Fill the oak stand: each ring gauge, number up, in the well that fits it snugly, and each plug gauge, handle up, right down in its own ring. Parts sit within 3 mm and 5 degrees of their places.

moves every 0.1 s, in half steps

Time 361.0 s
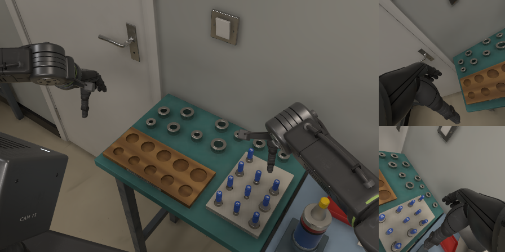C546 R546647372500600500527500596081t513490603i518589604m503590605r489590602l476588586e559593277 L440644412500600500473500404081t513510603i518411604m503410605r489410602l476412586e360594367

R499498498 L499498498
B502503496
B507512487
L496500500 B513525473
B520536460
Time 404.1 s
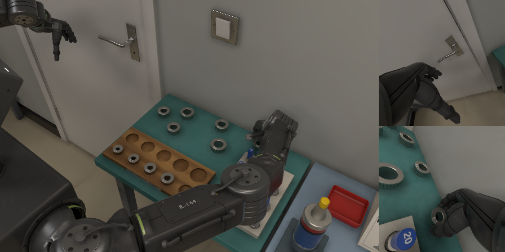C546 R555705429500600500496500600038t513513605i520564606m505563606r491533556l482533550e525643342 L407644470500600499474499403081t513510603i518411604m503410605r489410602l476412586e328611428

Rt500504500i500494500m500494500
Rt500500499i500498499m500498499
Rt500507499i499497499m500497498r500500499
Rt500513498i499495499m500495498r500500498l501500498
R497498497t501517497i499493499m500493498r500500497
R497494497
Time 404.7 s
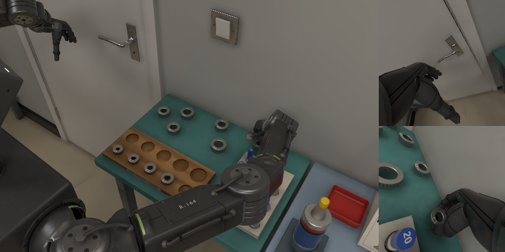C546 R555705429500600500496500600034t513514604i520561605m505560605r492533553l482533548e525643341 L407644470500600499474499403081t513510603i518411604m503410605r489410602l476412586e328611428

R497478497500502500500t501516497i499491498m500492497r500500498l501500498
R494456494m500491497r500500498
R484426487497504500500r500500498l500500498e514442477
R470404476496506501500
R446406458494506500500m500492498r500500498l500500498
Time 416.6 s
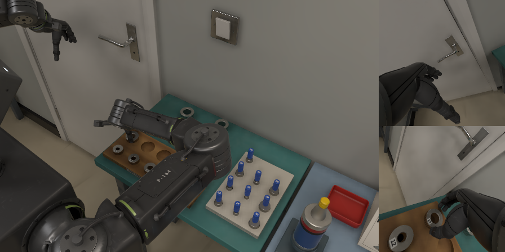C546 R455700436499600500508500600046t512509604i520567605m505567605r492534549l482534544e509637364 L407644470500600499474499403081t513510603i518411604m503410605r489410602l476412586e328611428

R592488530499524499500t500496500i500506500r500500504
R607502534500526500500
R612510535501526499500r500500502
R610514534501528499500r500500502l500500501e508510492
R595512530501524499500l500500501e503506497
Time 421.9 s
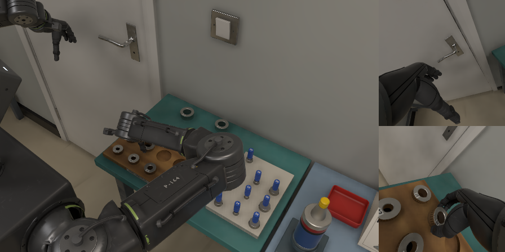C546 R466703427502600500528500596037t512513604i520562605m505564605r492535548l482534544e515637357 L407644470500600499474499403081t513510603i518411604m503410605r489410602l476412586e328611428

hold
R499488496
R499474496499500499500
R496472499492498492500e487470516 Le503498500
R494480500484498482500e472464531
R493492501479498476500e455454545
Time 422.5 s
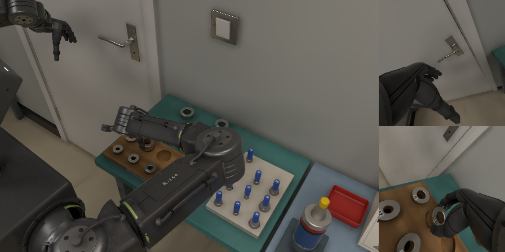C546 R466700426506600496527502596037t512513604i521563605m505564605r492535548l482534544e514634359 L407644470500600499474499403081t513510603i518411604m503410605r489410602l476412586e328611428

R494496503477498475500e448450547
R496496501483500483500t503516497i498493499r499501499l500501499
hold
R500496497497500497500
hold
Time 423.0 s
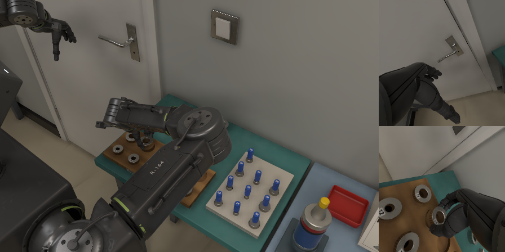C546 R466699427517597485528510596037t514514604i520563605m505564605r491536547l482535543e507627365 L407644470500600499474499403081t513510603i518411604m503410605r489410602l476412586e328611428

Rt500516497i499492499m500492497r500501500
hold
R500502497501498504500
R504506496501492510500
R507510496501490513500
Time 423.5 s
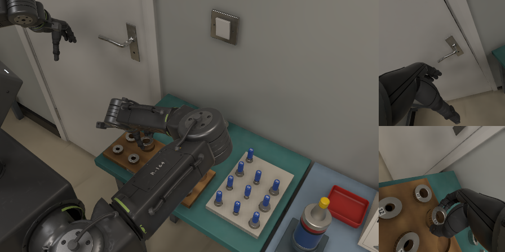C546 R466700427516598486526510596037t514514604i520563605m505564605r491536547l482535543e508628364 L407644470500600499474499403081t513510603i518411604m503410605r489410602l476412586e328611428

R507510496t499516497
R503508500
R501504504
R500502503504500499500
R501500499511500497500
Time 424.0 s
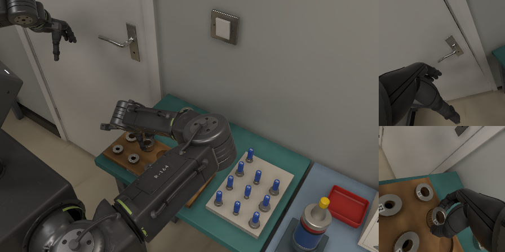C546 R466702427512598487523510597037t513513604i520563605m505563605r491536547l482535543e510630363 L407644470500600499474499403081t513510603i518411604m503410605r489410602l476412586e328611428

R500502494517500497500
R500506492517500497500
R499508493514500497500
R500508494e499500501
R501508496e497498503
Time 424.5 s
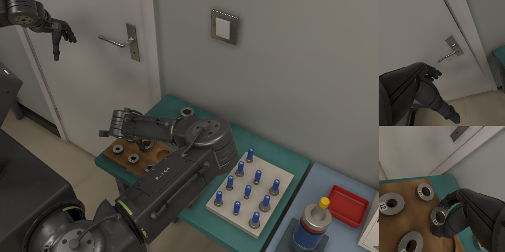C546 R466703427514599496523501597037t513513604i520562605m505563604r491536547l482535543e511631362 L407644470500600499474499403081t513510603i518411604m503410605r489410602l476412586e328611428

Re497498503
hold
hold
hold
R501486496
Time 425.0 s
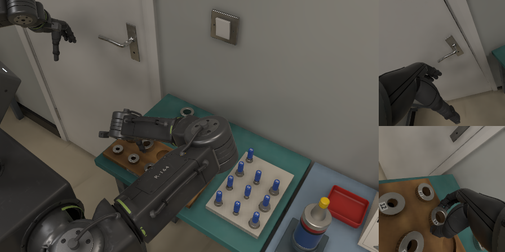C546 R466703427515599497523500597037t513513604i520562605m505563604r491536547l482535543e511631362 L407644470500600499474499403081t513510603i518411604m503410605r489410602l476412586e328611428

R503472497499500501500
R504472496496502513500
R504480499493502524500
R504490499492502534500
R504494499493502535500
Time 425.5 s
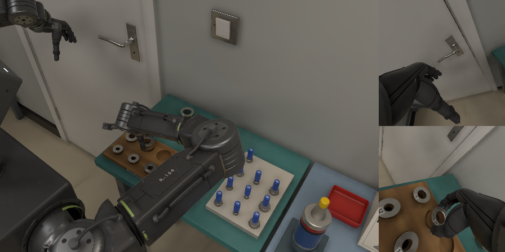C546 R466699427501600493523507597037t512513604i520562605m505563605r491536547l482535543e514630359 L407644470500600499474499403081t513510603i518411604m503410605r489410602l476412586e328611428

R504496499494500525500
hold
hold
R500498497501500501500
hold
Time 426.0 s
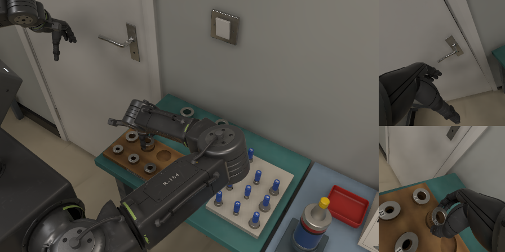C546 R466699427493599491522511597037t512513604i520562605m505563605r491536547l482535543e516631356 L407644470500600499474499403081t513510603i518411604m503410605r489410602l476412586e328611428

hold
R500498497
hold
R499498499499502499500
R497500497497506489500
R496502499494508480500
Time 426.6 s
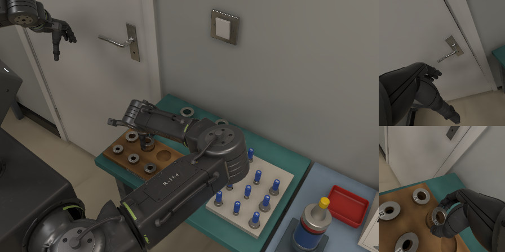C546 R466699427494599491524511597037t512513604i520562605m505563605r491536547l482535543e516631357 L407644470500600499474499403081t513510603i518411604m503410605r489410602l476412586e328611428

R497504497494508480500
R497508497
R500508497t500517497m501493499
R500508497
R501504501
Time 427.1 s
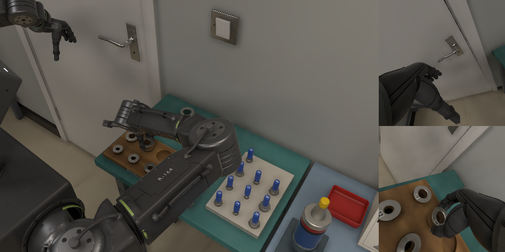C546 R466701427502599488528511595037t511513604i520563605m505564605r491536547l482535543e512631360 L407644470500600499474499403081t513510603i518411604m503410605r489410602l476412586e328611428

R501502504503500500500
R501502501508500497500
R500502497516500496500t503516498m500492498e503498497
R499506493517500494500
R499508493516500496500
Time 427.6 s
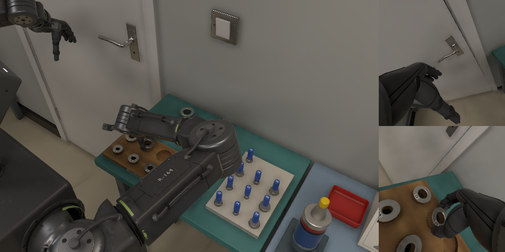C546 R466702427504600493528506596038t511512604i520562605m506563605r491536547l482535543e513631360 L407644470500600499474499403081t513510603i518411604m503410605r489410602l476412586e328611428

R499508493
R500506494
R500504494
Rt503518497
hold
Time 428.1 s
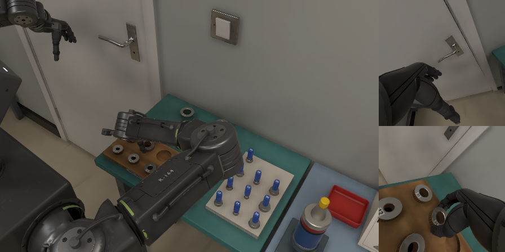C546 R466703427505600499528500596037t512513605i520562605m506563605r491536547l482535543e513632360 L407644470500600499474499403081t513510603i518411604m503410605r489410602l476412586e328611428

hold
R500498497500500500500
hold
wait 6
R500502497500502500500t502512498i500495499m499495499
Rt501503500i500499500m500498500
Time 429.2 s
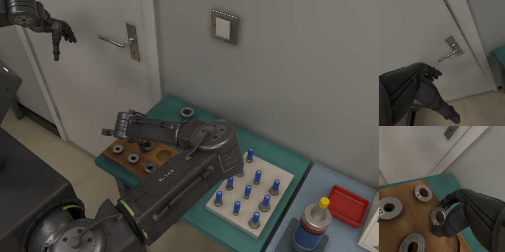C546 R466703427505600499528500596038t512513605i520562605m505564605r491536547l482535543e513632360 L407644470500600499474499403081t513510603i518411604m503410605r489410602l476412586e328611428

R500504497500504500500t500499500i500501500m500501500
R500500497500506500500t500499500i500502500m501501500
R506482500499512501500t500498500i500503500m500502500
R518462504499520501500t500498500i500503500m500502500
R551452517501530501500t500494500i500507500m500506500r500500501l500500501e504468493
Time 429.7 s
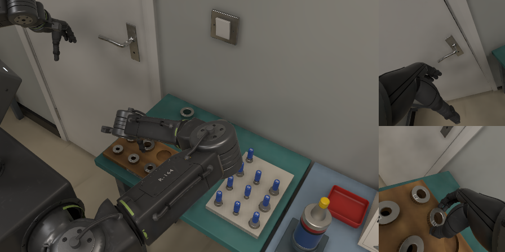C546 R467701427504600498534500594043t512510605i520565605m506566606r491536547l482535543e513631360 L407644470500600499474499403081t513510603i518411604m503410605r489410602l476412586e328611428

R583456530501538501500t500492500i500509500m500508500r500498503l500499503e503454492
R612474538501542501500t500495500r500498506l501498505e506464489
R623490544501544501500r500499503e506486492
R627504545504546501500r500500502l500500503e506508494
R629510547504548501500r500500502l500500502
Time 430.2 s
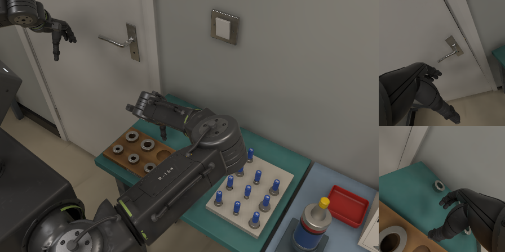C546 R485696434502600498557500582057t512504605i520574605m506574606r491534552l482533547e514626358 L407644470500600499474499403081t513510603i518411604m503410605r489410602l476412586e328611428

R629514547504548501500
R627514545503546500500l500500501
R627514545503546500500r500500502l500500501
R624514542503544500500
R610514537503540500500
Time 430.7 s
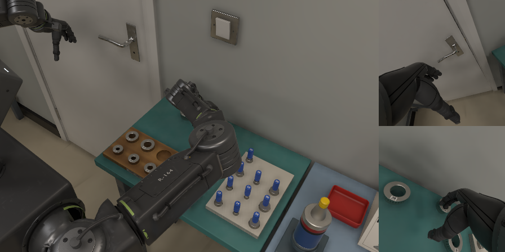C546 R515699446500600499583501555058t512504605i520574605m506574606r491534555l482533550e512633361 L407644470500600499474499403081t513510603i518411604m503410605r489410602l476412586e328611428

R588512528503532500500
R555508516501520499500
R527502507503510497500
hold
hold
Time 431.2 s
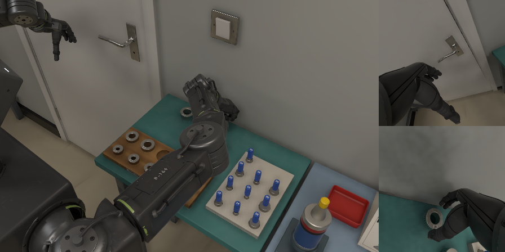C546 R527701450500600500591500542058t512504605i520574605m506574606r491534555l482533550e507638365 L407644470500600499474499403081t513510603i518411604m503410605r489410602l476412586e328611428

hold
R500500497500500500500
hold
hold
hold
R500518497t501504500i500495500m500495500
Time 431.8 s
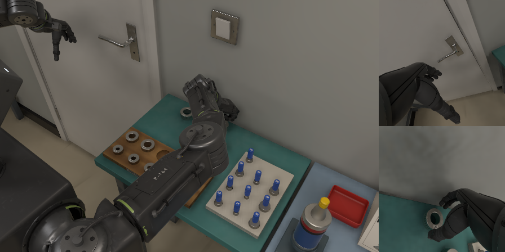C546 R527701450500600500591500542058t512504605i520574605m506574606r491534555l482533550e507638365 L407644470500600499474499403081t513510603i518411604m503410605r489410602l476412586e328611428

R500532497
R500530497i500495500m500495500
R500514497t500504500i500495500m500495500
R500500497t500504500i500495500m500494500
Rt500504500i500495500m500494500
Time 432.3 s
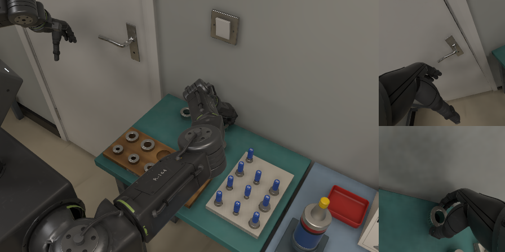C546 R527705450500600500591500542043t513510605i520566605m506566606r491534555l482533550e506641366 L407644470500600499474499403081t513510603i518411604m503410605r489410602l476412586e328611428

Rt500504500i500495500m500499500
Rt500499500i500495500
Rt500503500i500499500m500497499
Rt500509499i499497499m500494498r500500499l501500499
Rt501516498i499495499m499492498r500500498l501500498
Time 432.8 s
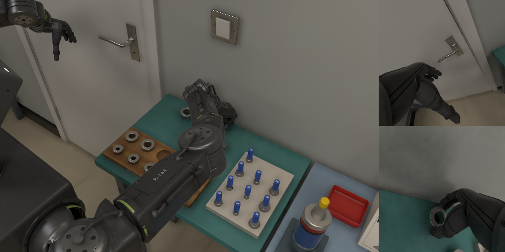C546 R527705450500600500591500542041t513510605i520563605m506564605r491534555l482533549e506641366 L407644470500600499474499403081t513510603i518411604m503410605r489410602l476412586e328611428

R499496496t501517498i499493499m499492498
R489484489t501517497i499492499m500491498r500500498l501500498
R475470477500500503500r500500498l501500498
R443466458499500504500r500500498
R417468439497498506500r500500498l500500498e538456467
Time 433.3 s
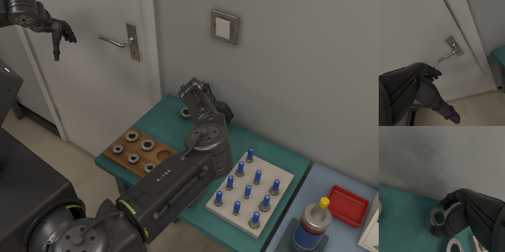C546 R521702446499600500591501542039t513512604i520563605m506564605r492534552l483533546e509638363 L407644470500600499474499403081t513510603i518411604m503410605r489410602l476412586e328611428

R395476426497498506500e528440469
R388484419496498507500r500500498l500500498e511422483
R384492415496498507500e497414492
R385494414494498508500e492430497
R385496414494498508500r500501498l500501499e489448500
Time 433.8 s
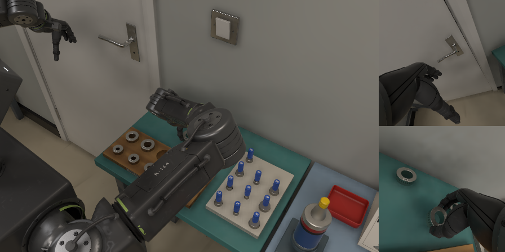C546 R498699430495600499590505544039t513512604i520563605m506564605r492534549l482533544e512623359 L407644470500600499474499403081t513510603i518411604m503410605r489410602l476412586e328611428

R388496417494498508500e480450506
R402496425e477460511
R419496439494498506500e480470511
R449496460
hold
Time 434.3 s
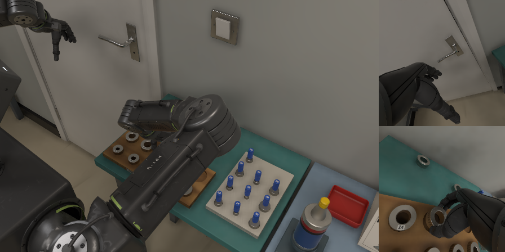C546 R481699418491600496589509545039t513512604i520563605m506564605r492535548l482534544e509615361 L407644470500600499474499403081t513510603i518411604m503410605r489410602l476412586e328611428

hold
R499498496
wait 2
R500506497
R501512499
R501514499
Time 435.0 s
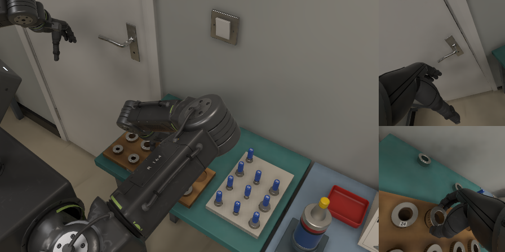C546 R480700417491599495589510545039t513512604i520563605m506564605r492535548l482534544e509616361 L407644470500600499474499403081t513510603i518411604m503410605r489410602l476412586e328611428

R501512499501502499500
R504506499
R506502500
R504500499504500493500t500516498r500501499l500501499e490496507
R500502497507500487500e475484517
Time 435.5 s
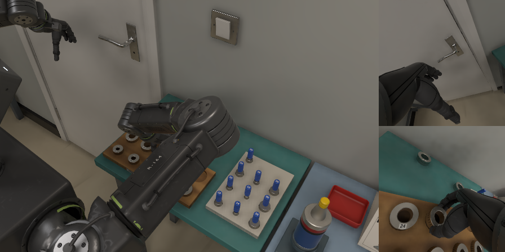C546 R480701418491600496589510544039t513512604i520563605m506564605r492535548l482534544e508617362 L407644470500600499474499403081t513510603i518411604m503410605r489410602l476412586e328611428

R496504496507500484500
R493506496506500486500e470488521
R494506494e479494516
R497506494e487498510
R499504496501500499500e492498506
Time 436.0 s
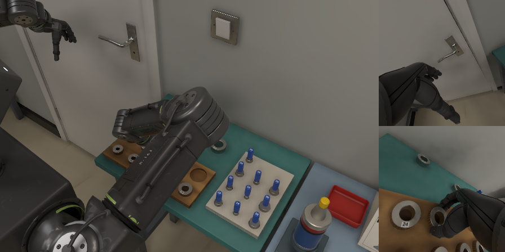C546 R480703417500600500590500544039t512511605i520563605m506563605r492536547l482535543e503615365 L407644470500600499474499403081t513510603i518411604m503410605r489410602l476412586e328611428

Re497502503
hold
hold
R500500497500498500500t500512498i500494499m500493498
R499500496500496500500t500504500i500498500m500498500
R499500496500494500500t500499500i500501500m500501500
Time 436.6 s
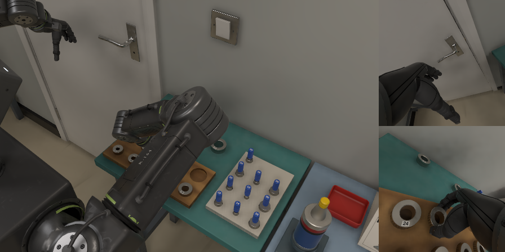C546 R480703417501600500589499545040t512511605i520563605m506564605r492536547l482535543e503614365 L407644470500600499474499403081t513510603i518411604m503410605r489410602l476412586e328611428

R500496497500492500500t500499500i500501500m500501500
R503480503500486500500t500498500i500502500m500502500
R506462514500480500500t500497500i500502500m500502500
R518460544501470501500t500495500i500507500m500506500r500499501l500500501
R530472575501462501500t500492500i500510500m500509500r500498503l501498502
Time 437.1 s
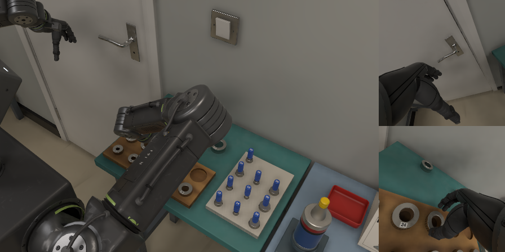C546 R481699420501600500584499555048t512507605i520567606m506568606r492536547l482535543e505612363 L407644470500600499474499403081t513510603i518411604m503410605r489410602l476412586e328611428

R541490600501456501500t500495500r500499505l500499503e525546494
R545502613500454500500t500498500r500499504l501498504e530580499
R548508616503452500500t500501500l500499505e524592504
R549512617503452500500r500500502e501576516
R549510617503450500500r500500502
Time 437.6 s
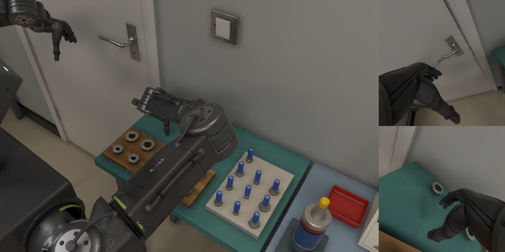C546 R489699443500600499561501579060t512503605i520575606m506575606r492534553l482532549e509624363 L407644470500600499474499403081t513510603i518411604m503410605r489410602l476412586e328611428

R545510616503452500500
R542508605503456500500r500500502
R535508586506464500500
R525504554506478500500
hold
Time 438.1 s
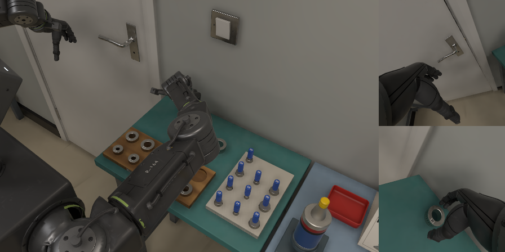C546 R497701464500600499536501593060t512503605i520576606m506575606r492534555l482532550e501635370 L407644470500600499474499403081t513510603i518411604m503410605r489410602l476412586e328611428

hold
hold
hold
hold
R499518499500498500500t500504500i500496500m500495500
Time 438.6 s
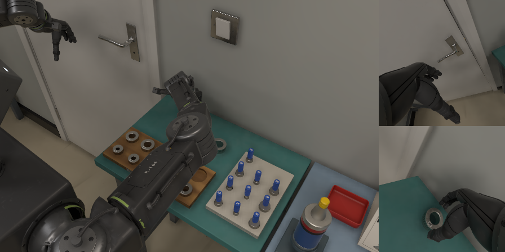C546 R498701465500600500535500594060t512503605i520575606m506575606r492534555l482532550e501636370 L407644470500600499474499403081t513510603i518411604m503410605r489410602l476412586e328611428

R499534499
R499532499m500495500
R500514497t500504500i500496500m500495500
Rt500504500i500496500m500495500
Ri500496500m500494500
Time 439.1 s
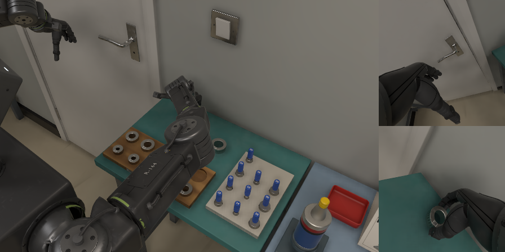C546 R498705465500600500534500594047t513509605i520569606m506567606r492534555l482532550e500639371 L407644470500600499474499403081t513510603i518411604m503410605r489410602l476412586e328611428

Rt500504500i500495500m500494500
Rt500499500i500495500m500499500
Ri500495500m500500499
Ri500499500m500498499
Rt500507500i499498500m500495499
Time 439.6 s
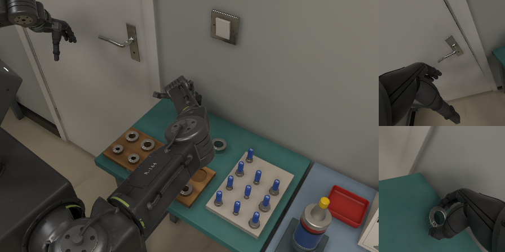C546 R498705465500600500534500594044t513508605i520565606m506565605r492534555l482532550e500639371 L407644470500600499474499403081t513510603i518411604m503410605r489410602l476412586e328611428

Rt501514499i499495499m500493499r500500498l500501498
Rt501517498i499493499m499492498l501500498
R500496494r500500497l501500498
R500484483t501517498i499492499m500490498l501500498
R499472465499500501500r500500498e530462482
R494464429496500501500r500500498l500500498
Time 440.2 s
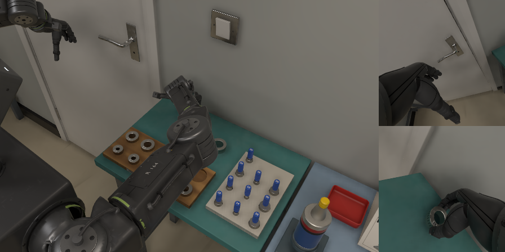C546 R498705464500600500534500594041t513510605i520564606m505564606r492534552l483533547e502637369 L407644470500600499474499403081t513510603i518411604m503410605r489410602l476412586e328611428

R490468394494500503500
R489476370493502501500r500500498l500500498
R489484359492502503500
R487490357492500503500r500500498e565458415
R487494357490500504500e557468418
